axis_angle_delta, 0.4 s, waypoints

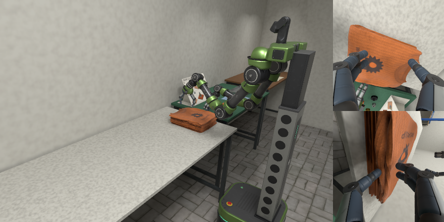R 597 -139 891, 8 86 -50, -21 51 84, 32, tips 0 -25 145, 12 24 147, -12 24 147. L 633 129 1012, 0 0 -100, 96 29 0, 89, tips 0 54 146, 12 -53 147, -12 -53 147. Base. Camera -377 1723 1670, 57 -74 -36, -79 -62 3

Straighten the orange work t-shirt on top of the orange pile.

right position: 0.0 -0.6 0.0; thumb: 0.0 0.0 0.0; index: 0.0 0.0 0.0; middle: 0.0 0.0 0.0
left position: 0.0 0.0 0.0; rotation: 0.06 0.28 -0.96 0.8; gripper: 8.9; thumb: 0.0 0.0 0.0; index: 0.0 -0.1 0.0; middle: 0.0 0.0 0.0
base: 0.0 0.0 0.0
